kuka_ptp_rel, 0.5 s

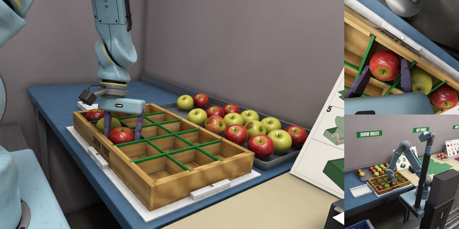R joints -34 32 2 129 -15 35 -13, 347 194 55, -15 -15 -98, -70 71 0, 64. Torso joints 485. Base. Camera 106 -357 299, 58 75 -30, 80 -59 8

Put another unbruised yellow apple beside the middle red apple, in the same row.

PTP_REL {A1 -0.01, A2 0.13, A3 -0.01, A4 0.02, A5 0.04, A6 -0.18, A7 0.09}
GRIP(72.0)
